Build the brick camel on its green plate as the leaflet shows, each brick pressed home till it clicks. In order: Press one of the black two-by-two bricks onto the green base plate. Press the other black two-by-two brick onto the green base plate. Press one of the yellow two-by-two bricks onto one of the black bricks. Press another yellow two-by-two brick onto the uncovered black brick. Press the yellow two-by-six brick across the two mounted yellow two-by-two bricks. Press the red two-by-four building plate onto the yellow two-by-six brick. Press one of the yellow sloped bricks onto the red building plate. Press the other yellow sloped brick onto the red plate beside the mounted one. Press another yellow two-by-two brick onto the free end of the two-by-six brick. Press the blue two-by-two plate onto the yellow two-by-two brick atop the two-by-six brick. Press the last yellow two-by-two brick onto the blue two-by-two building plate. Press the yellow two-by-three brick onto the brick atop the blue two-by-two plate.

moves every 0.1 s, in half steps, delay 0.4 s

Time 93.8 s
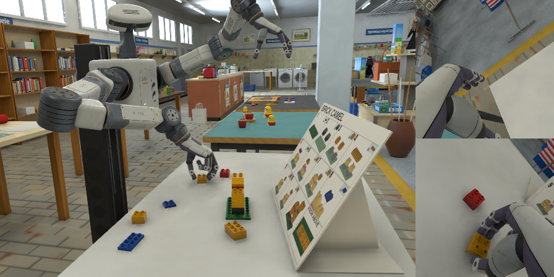C512 R487587517500600500600500503033t516522625i524569626m506571625r490540566l479539560e399522464 L555491564500600500403500526096t515512623i521394624m504394625r487393622l472396602e512479644

R501494498t503530491i498485495m500491495r500500497l500500497
R502484494t504540484i497481493m499486493l501500497
R510466478500502500500t504537485m499485493r500500497
R516454459t505537485i497480493m499484493r500500497l501501497
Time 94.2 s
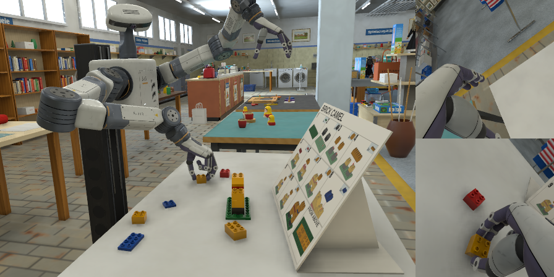C512 R487587517500600500600500503030t515521625i524566626m506566626r490540566l479539560e399522464 L555491564500600500403500526096t515512623i521394624m504394625r487393622l472396602e512479644

R523446436500504500500
R530446417500506500500r500500497l500500498
R535446408502506501500r500500497l500500498
R535448408500506500500
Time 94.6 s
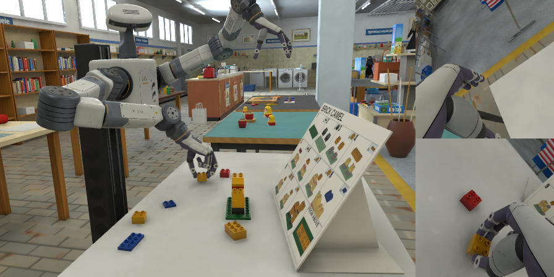C512 R488584515500600500600500503026t514525624i524565626m506566625r490540563l479539557e398520464 L555491564500600500403500526096t515512623i521394624m504394625r487393622l472396602e512479644

R535446406500506500500
R533448408500506500500r499501498l500501498
R534454406500506500500
R536462405498506499500e521496494
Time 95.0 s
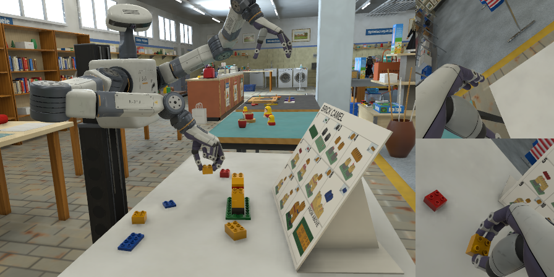C512 R494573500499600501600501499026t514525624i525565626m506566625r491540559l479539554e395516464 L555491564500600500403500526096t515512623i521394624m504394625r487393622l472396602e512479644

R537476401498506499500i496479492r500502499l500501499
R538488399498506499500
R534502404500506500500
R531508413500506500500
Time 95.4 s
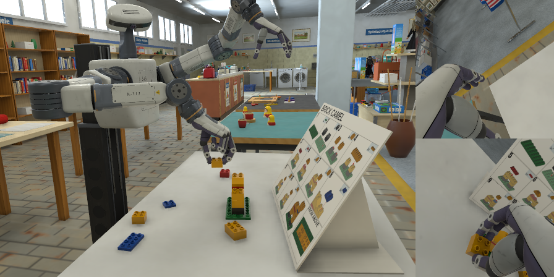C512 R501563481500600501600501495026t514525624i525565626m506566625r490541557l479540552e396515464 L555491564500600500403500526096t515512623i521394624m504394625r487393622l472396602e512479644

R522518440
R514528465498504499500
R505534485
R502534494
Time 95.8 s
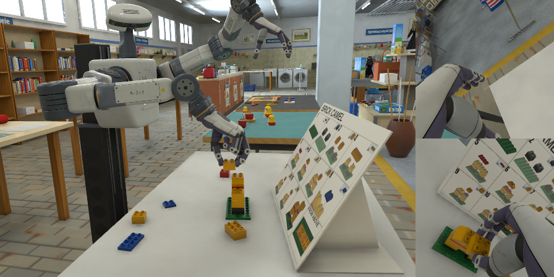C512 R508560460500600501600501491026t514525624i525565626m506566625r490542556l478541551e402516464 L555491564500600500403500526096t515512623i521394624m504394625r487393622l472396602e512479644

R500528500
R500518500
R499508502
hold
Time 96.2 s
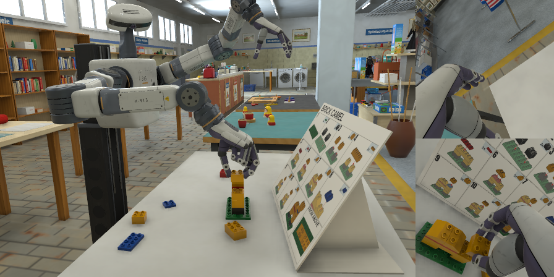C512 R511565451500600501599500488026t514525624i525565626m506566625r490542556l478541551e406518464 L555491564500600500403500526096t515512623i521394624m504394625r487393622l472396602e512479644

hold
hold
R502504501502504501500
R503508503502508501500
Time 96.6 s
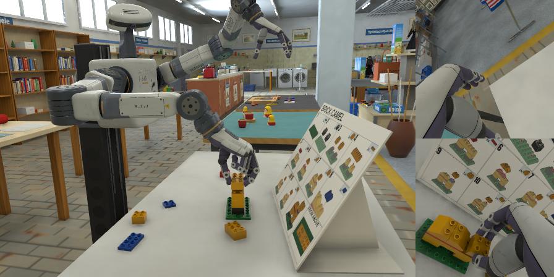C512 R511569451500600500599500488026t514525624i525565626m506566625r490542556l478541551e406519464 L555491564500600500403500526096t515512623i521394624m504394625r487393622l472396602e512479644

R503510503
R502508501500504500500
R502504501
R501502503
R499502504
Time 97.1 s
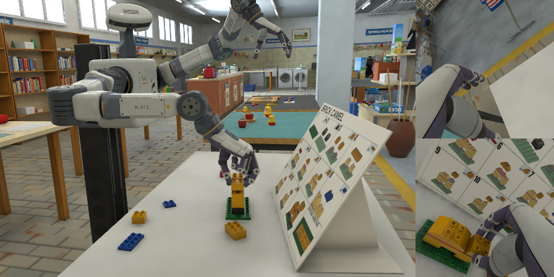C512 R512570452500600501599501486026t514525624i525565626m506566625r490542556l478541551e406519464 L555491564500600500403500526096t515512623i521394624m504394625r487393622l472396602e512479644

R496502501
hold
R499502497
R503506499
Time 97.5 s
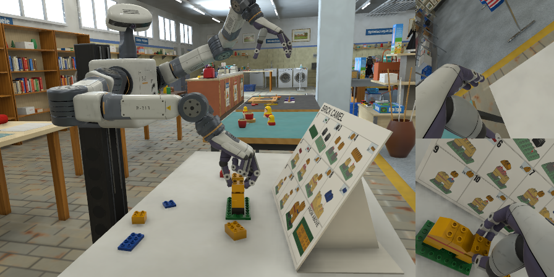C512 R512571452500600501599501484025t514525624i525565626m506566625r490542556l478541551e407519464 L555491564500600500403500526096t515512623i521394624m504394625r487393622l472396602e512479644

R502510501
R502516501
R500522500
R500526500
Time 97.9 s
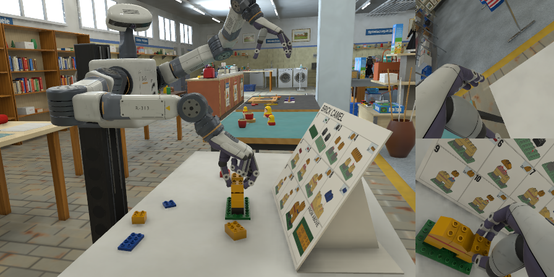C512 R511571452500600501599501484025t514525624i525565626m506566625r490542556l478541551e406519464 L555491564500600500403500526096t515512623i521394624m504394625r487393622l472396602e512479644

R500526500
R500526500
hold
hold
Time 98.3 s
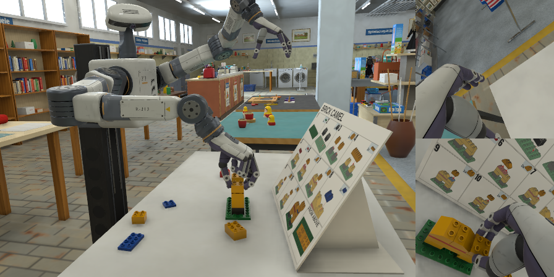C512 R512572452500600501599500484025t514525624i525565626m506566624r490542556l478541551e406519464 L555491564500600500403500526096t515512623i521394624m504394625r487393622l472396602e513479644

R500522500
R500520500
R500514500
R500508500t504529490i497485495m500488495
R500504500t501510498i499495499m500496499
R500502500t500499500i500501500m500501500
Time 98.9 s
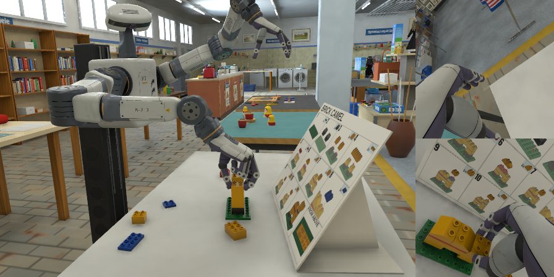C512 R512572452501600501599500484025t514525624i524565625m505566624r490542556l478541551e406520464 L554491565500600500403500526096t515512623i521394624m504394625r487393622l472396602e513479644

R500500500t500497500i501503500m500503500
Rt500496500i500505500m500505500
R500492500t501491499i500511499m500511500r500500503l500500503
R500482500t501494500i499509500m500508501r500499504l500499503
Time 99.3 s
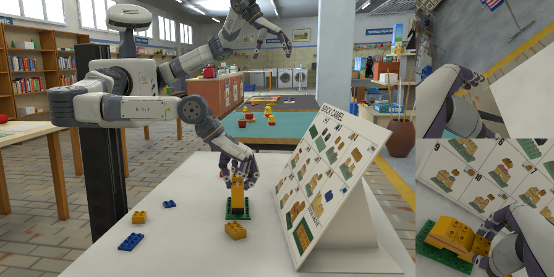C512 R512572452500600501599500484026t514524624i524565626m506566624r490542556l478541551e406520464 L555491564500600500403500526096t515512623i521394624m504394625r487393622l472396602e512479644

R500468500t501497500i499505500m500503500r500498507l501498506
R500458500t501501500l500499503
R500460500r500500503
R502472501t500501500m501500500r500500502l500500502
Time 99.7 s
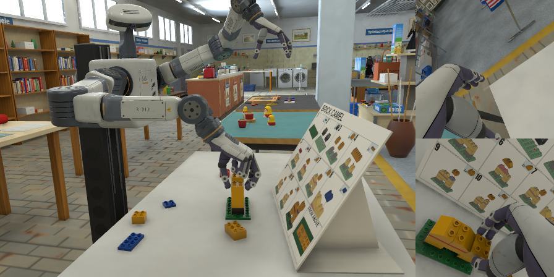C512 R512571452499600501599501484039t514519624i524572625m506573625r490542557l478541551e406519464 L555491564500600500403500526096t515512623i521394624m504394625r487393622l472396602e512479644

R502486501r500500502
hold
Rr500500501l500500501
hold
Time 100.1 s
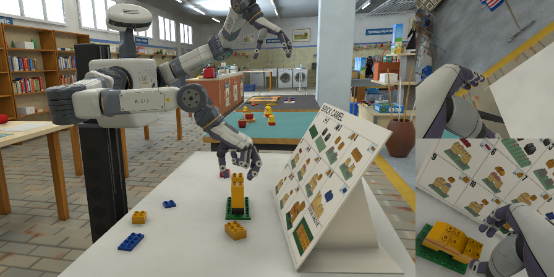C512 R512564452500600501599501484045t515517624i523577625m506576625r490540564l478540556e406518464 L555491564500600500403500526096t515512623i521394624m504394625r487393622l472396602e512478644

Rl501500501
Rt500497501i500504501m499496499
Rt500488502i497514502m498480488
Rt500479500i495522500m499472472
Rt500476498i494522497m501474458
Rt500483497i494514496m502488465
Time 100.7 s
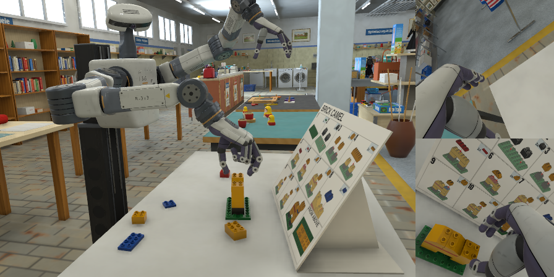C512 R512562452500600501599501484045t515517624i523577625m507576625r490540566l479540559e406518464 L555491564500600500403500526096t515512623i521394624m504394625r487393622l472396602e512479644

Rm501496483
Rm500499494
Ri500501500m500500497
hold
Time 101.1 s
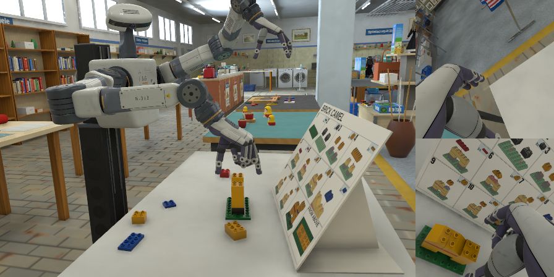C512 R512562452500600501599501484065t515493624i518602625m506544587r490540566l479540559e406518464 L555491564500600500403500526096t515512623i521394624m504394625r487393622l472396602e512479644

R495500503500498500500t500515502i500483501
R485502506500494500500t500517499i500483500
R469508511500490500500t500515496i500487497
R449514519499484497500t500511489i501487483
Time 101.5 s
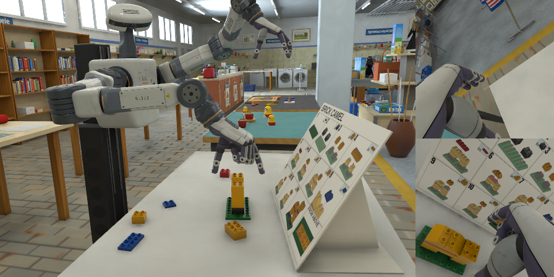C512 R512562452500600501599501484072t515488623i515606623m506543575r490540566l479540559e406518464 L555491564500600500403500526096t515512623i521394624m504394625r487393622l472396602e512479644

R430518525499478497500t501511485i501488484
R418524532500474500500t501510488i501492489
R411530533500472500500t500506496i500498500m500500499
R413534534500470500500t500501497i500498499
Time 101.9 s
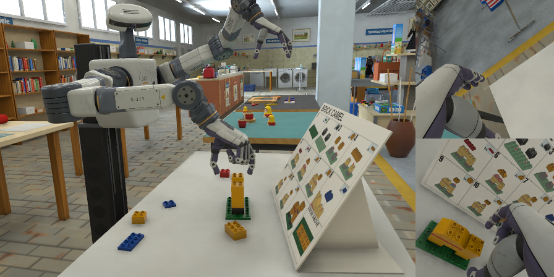C512 R508563454500600501599501489044t515506621i515587622m506543575r490540566l479540559e403517464 L555491564500600500403500526096t515512623i521394624m504394625r487393622l472396602e512479644

R413538532500470500500t500501498i500499499
R413540532502472501500e439472520
R416540531502474501500
R425536530500474500500
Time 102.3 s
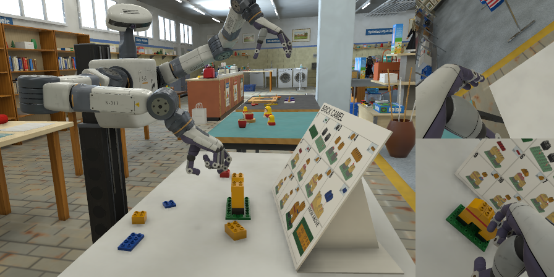C512 R491569460501600500600499507027t516518609i516576609m506543574r490540566l479540559e388512465 L555491564500600500403500526096t515512623i521394624m504394625r487393622l472396602e512479644

R435532525499478502500
R454524518500484500500
R473514510
R490506505500496500500
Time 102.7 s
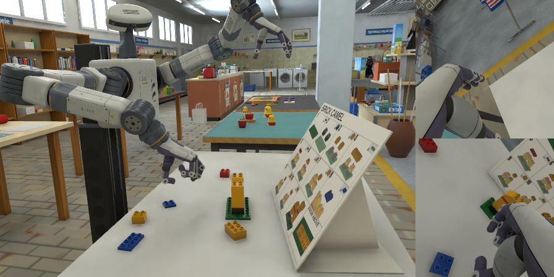C512 R474576467501600500596499527026t516518606i516575608m506543574r490540566l479540559e375505470 L555491564500600500403500526096t515512623i521394624m504394625r487393622l472396602e512479644

hold
hold
hold
R500510500
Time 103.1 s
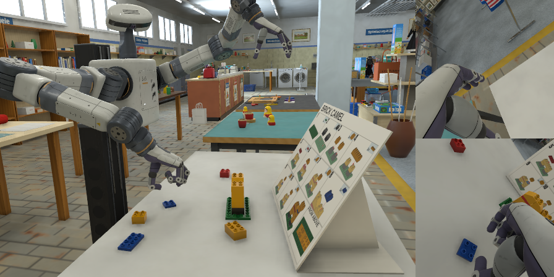C512 R465581470501600500593499536026t516518606i516575608m506543574r490540566l479540559e369502472 L555491564500600500403500526096t515512623i521394624m504394625r487393622l472396602e512479644

R498524499
R498544499501500503500
R498554499
R500552500
R498540499t501504500i501495500
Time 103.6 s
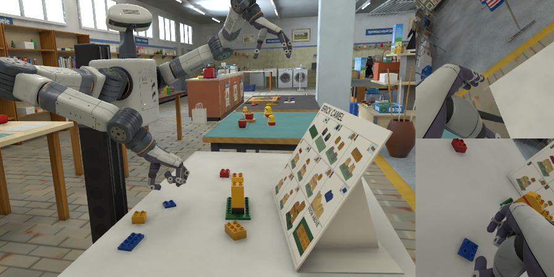C512 R465581470501600500593500536026t516518606i516575608m506543574r490540566l479540559e369502472 L555491564500600500403500526096t515512623i521394624m504394625r487393622l472396602e512479644

R500526500
R500514500t501504500i501495500
Ri500495500
hold
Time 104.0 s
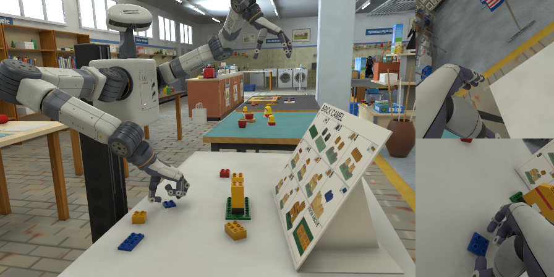C512 R465591470499600500593501536026t516518606i516575608m506543574r490540566l479540559e373504471 L555491564500600500403500526096t515512623i521394624m504394625r487393622l472396602e512479644

Rt500503500i500496501
Rt500501500i500499500
Rt500505499i501496499m500500498r500500498l500500499
Rt500508497i501492496m500500497r500500497l500500497
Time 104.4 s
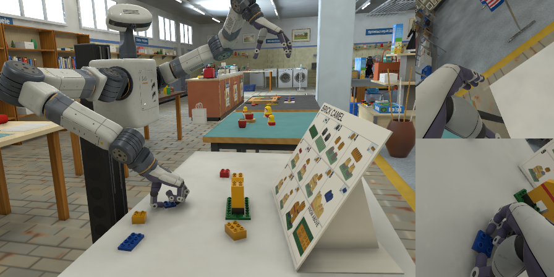C512 R465594470500600500593500536018t517523606i517569607m506543574r490540566l479540559e374505470 L555491564500600500403500526096t515512623i521394624m504394625r487393622l472396602e512479644

Rt501509497i502491496m500500497
R498504499t501511497i502489496m500500497r500500497l501500498
Rm500500497r500500497l501501498
R498500499m500500497l500500498
R503488499500502500500m500500497r500500497l500500498
R509474497500504500500
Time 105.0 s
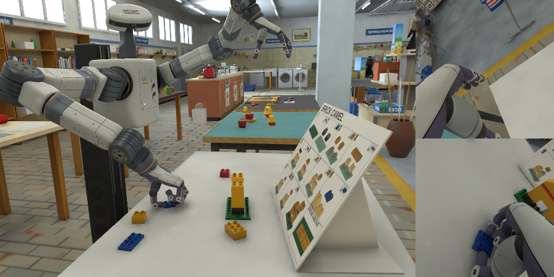C512 R465594470500600500593500536016t517525606i517567607m506543571r490540563l479540557e374505470 L555491564500600500403500526096t515512623i521394624m504394625r487393622l472396602e512479644

R527456488500508500500m500500497r500501497l500501498
R549444480500514500500
R570436473500520500500
R582436468500524500500m500501498r499501499l500501498
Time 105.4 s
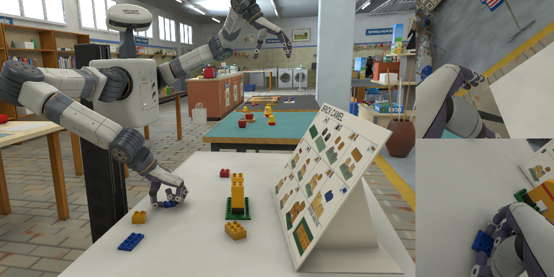C512 R465593470499600500593500536016t517525607i518567607m506544567r490540560l479540554e374505470 L555491564500600500403500526096t515512623i521394624m504394625r487393622l472396602e512479644

R590436465500526500500
R590436465500526500500
R590444465500526500500t501511495r500501499
R594452464498528499500
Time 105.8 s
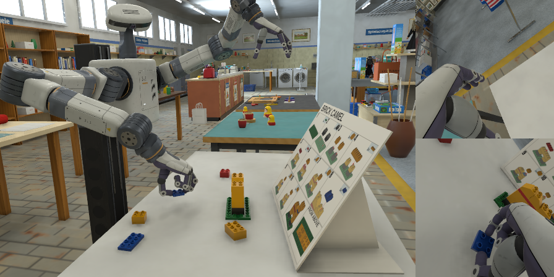C512 R474583466499600500596501527016t517525607i518567607m506544564r490541557l479541552e376506469 L555491564500600500403500526096t515512623i521394624m504394625r487393622l472396602e512479644

R594470464498528499500
R587486466498526499500e580526493
R563504475500518500500e562516498
R539512484500510500500e538508500
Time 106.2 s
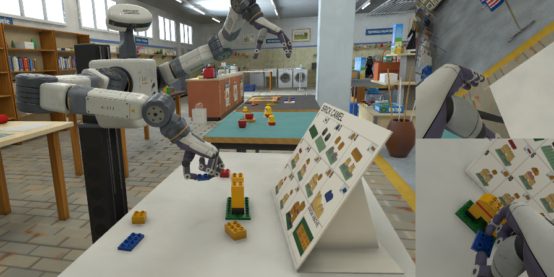C512 R492570459499600501600501509016t517525607i518567608m506545563r490542556l478542551e388512465 L555491564500600500403500526096t515512623i521394624m504394625r487393622l472396602e512479644

R517518493498506499500
R505516497
R499516502
R500510500
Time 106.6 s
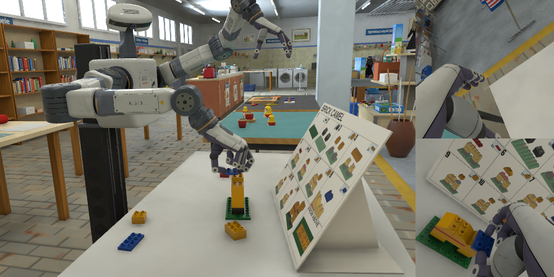C512 R509566453499600501600501492016t518525607i518567608m506545563r490542556l478542551e404517464 L555491564500600500403500526096t515512623i521394624m504394625r487393622l472396602e512478644

hold
hold
hold
R499504497503496499500
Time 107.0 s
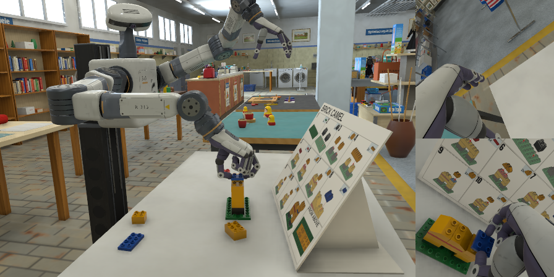C512 R511570452500600500599500489016t518525607i518567608m506545563r490542556l478542551e406518464 L555491564500600500403500526096t515512623i521394624m504394625r487393622l472396602e513478644

R499508496504492499500
R500510494
R501508498
R501506503
hold
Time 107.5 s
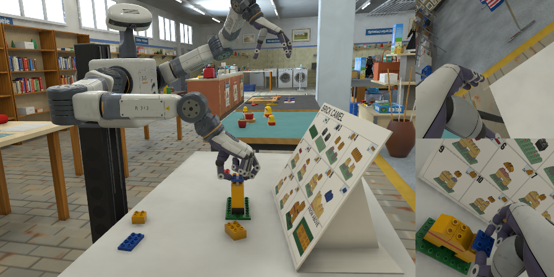C512 R511571452500600501600500490016t518525607i518567608m506545563r490542556l478542551e406519464 L555491564500600500403500526096t515512623i521394624m504394625r487393622l472396602e513478644

R499502504
R497502501
hold
R499500496
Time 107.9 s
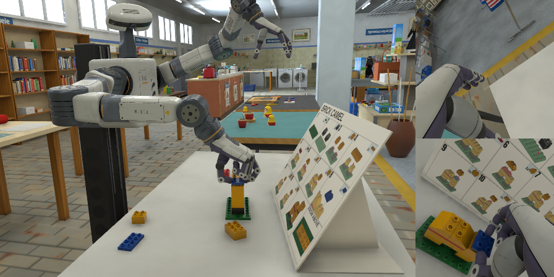C512 R512572451500600502600500493016t518525607i518567608m506545563r490542556l478542551e407519464 L555491564500600500403500526096t515512623i521394624m504394625r487393622l472396602e513478644

R501502498
R502506501
R502508501
R500508500
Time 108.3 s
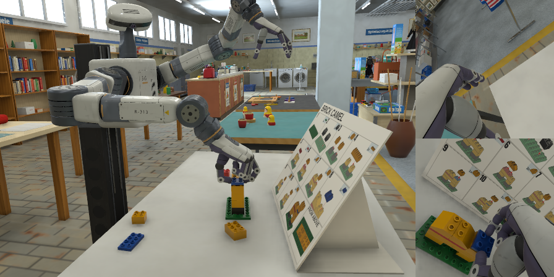C512 R511572451500600502600500493016t518525607i518567608m506545563r490542556l478542551e407519464 L555491564500600500403500526096t515512623i521394624m504394625r487393622l472396602e513478644

hold
R500508500
hold
hold
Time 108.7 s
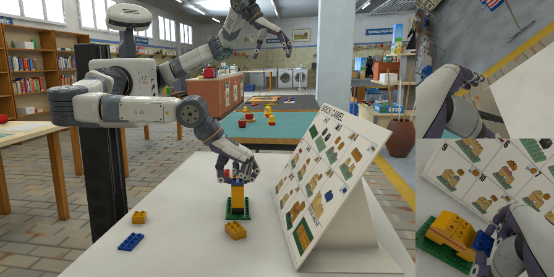C512 R511572451500600502600500493016t518525607i518567608m506545563r490542556l478542551e407519464 L555491564500600500403500526096t515512623i521394624m504394625r487393622l472396602e513478644

R500506500t499509496i501490496
R500504500t499506497i501493497
R500502500t500502499i501497499
R500500500t500499500i500501500
R500496500t500496500i500503500
R500494500t500495501i500504500
R500484500t500497500i500503500
R500476500500496500500t500506499i500495500m500499512r500498510l501497509
R502478501500486500500t500511499i500495500
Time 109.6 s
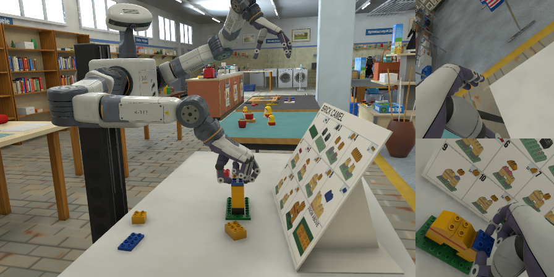C512 R511572451500600502600500493017t518524607i517568608m506545563r490542556l478542551e407519464 L555491564500600500403500526096t515512623i521394624m504394625r487393622l472396602e513478644

R502488501500474500500i500495500
R502496501500466500500t500501500i501495500
R500500500498462499500t500498500
R500502500498460499500t500499500i500497500
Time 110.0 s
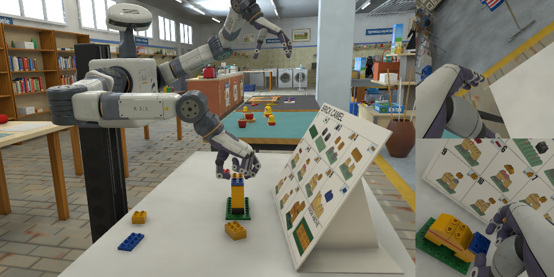C512 R511569451500600502600500495017t518524606i517568608m507543569r490541562l479539555e406519464 L555491564500600500403500526096t515512623i521394624m504394625r487393622l472396602e513478644

R500500500500458500500t500503500
R500500500500458500500t500501499i500498499m500500499
R502500501500460500500t500504498i501495498m500500498r500500498l500501499
R502502501498460499500t500501500i500499500m499500500r500499500l500501500
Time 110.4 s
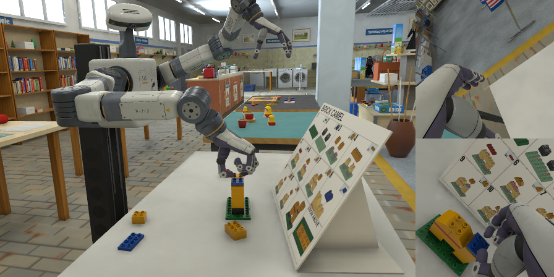C512 R512568451500600501598500519010t518528606i518563608m506544575r490541566l479539559e409520464 L555491564500600500403500526096t515512623i521394624m504394625r487393622l472396602e513478644

R500502500500462500500t500504499i500497499m500500499r500500499l500500499
R499504502500468500500t500500501i499503501m500500501r500500501l500500501
R500508500500478500500t500499501
R500512500
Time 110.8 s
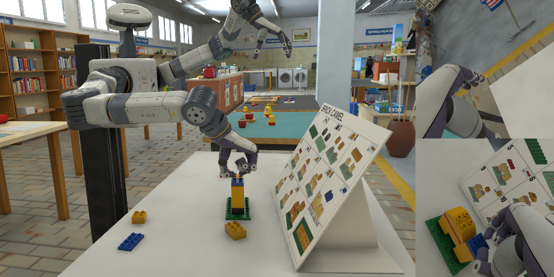C512 R512568451500600501589500546005t518532605i519559606m506543573r490541565l479539559e415522465 L555491564500600500403500526096t515512623i521394624m504394625r487393622l472396602e513478644

R500514500500496500500e502498501
R500516500
R500520500
R500526500
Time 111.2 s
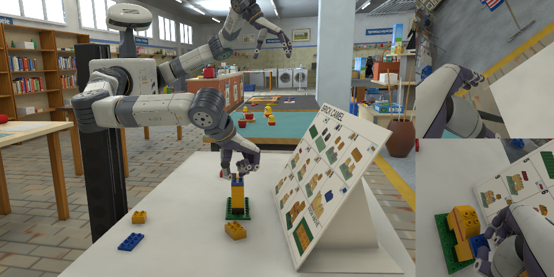C512 R512569451500600500578500563005t518532606i518562607m506543574r490540566l479539560e421523466 L555491564500600500403500526096t515512623i521394624m504394625r487393622l472396602e513478644

R501528498i500501502
R499528497
R499530497t500499502
hold
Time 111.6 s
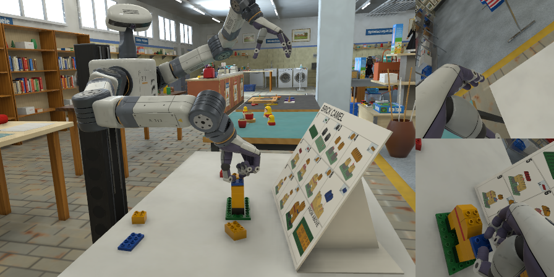C512 R512571452500600500577499564005t517532605i518561607m506543574r490540566l478539560e422523466 L555491565500600500403500526096t515512623i521394624m504394625r487393622l472396602e512479644

Rt500498503i499502503
hold
Ri499502504
Rt500498504
R499526497t500497504i499503504
R499522497i499503504
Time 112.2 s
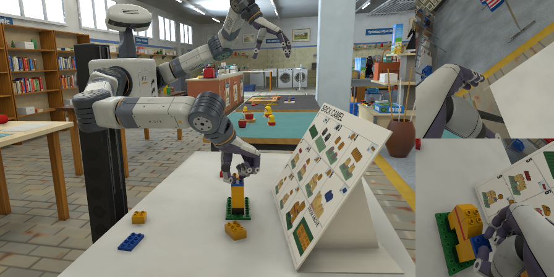C512 R512571452501600501577499563005t517533605i518561606m506543574r490540566l478539560e422524466 L554491565500600500403500526096t515512623i521394624m504394625r487393622l472396602e513479644

R499512497t500497504i499504504
R499498497
R499480497t500496503i499504504
R501462498
R500456500t500500499i500499499
R499464502t500502497i500498497
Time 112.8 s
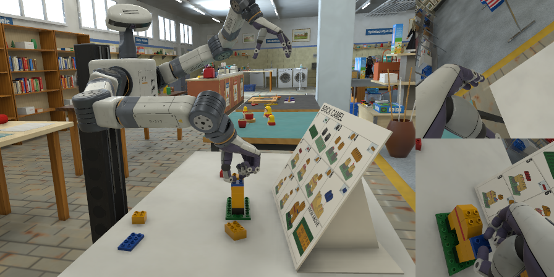C512 R512571452500600501577499564005t517533607i518561608m506543574r490540566l478539560e422524466 L555491565500600500403500526096t515512623i521394624m504394625r487393622l472396602e512479644

hold
R501496498i500499498
R501500498i500499499
hold
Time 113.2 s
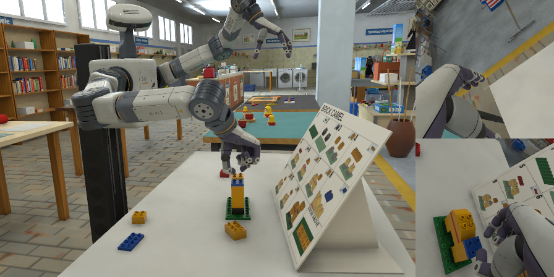C512 R512564451500600500577500564009t517530608i517564610m506543574r490540566l478539560e422522466 L555491564500600500403500526096t515512623i521394624m504394625r487393622l472396602e512479644

hold
hold
Rt500499501i500501502m500500501
Rt501493509i498510511m499501511
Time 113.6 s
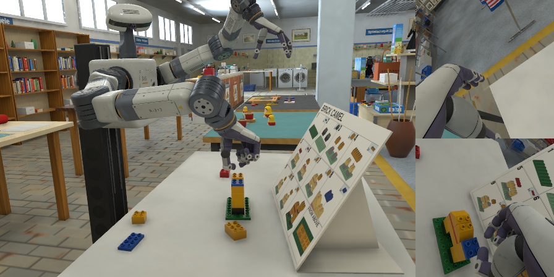C512 R512562451500600501577500564006t517532606i518563608m506543574r490540566l478539560e422521466 L555491564500600500403500526096t515512623i521394624m504394625r487393622l472396602e512479644

Rt501480517i499524517m498510532
Rt501465515i502535512m498538546
Rt500466507i507529504m500559536
Rt498479501i505514500m502550516
Rt497491499i504503500
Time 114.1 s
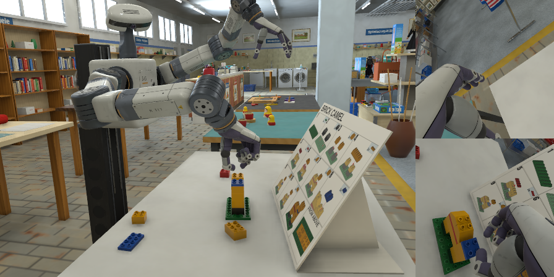C512 R512562451500600501577500564015t518527612i516570617m506543582r490540566l478539560e422521466 L555491564500600500403500526096t515512623i521394624m504394625r487393622l472396602e512479644

Rt497496499i502503499m501509499
hold
R492500499500504500500t499512501i501486501m500488500
R477500499500508500500t500511501i500484501
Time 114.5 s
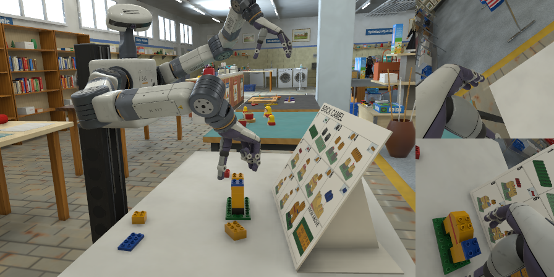C512 R512562451500600501577500564096t517490624i522603625m506601626r490540566l478539560e422521466 L555491564500600500403500526096t515512623i521394624m504394625r487393622l472396602e512479644

R451502496500516500500t500514500i500487500m500488500
R422502495500524500500t500511500i500489500m500488500
R397508493500532500500t500513500i500488500m500488500
R389514492500536500500t500513500i500494500m500488500
